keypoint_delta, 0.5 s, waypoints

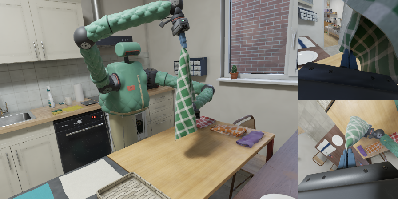R 180 -30 989, 16 97 -20, -23 23 94, 2. L 197 366 987, -19 3 -98, -98 0 19, 2. Base. Camera 707, -2 23 97, 100 8 0

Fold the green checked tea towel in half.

R500500500499501504501499496 L500500500504500499496500501 B500500500
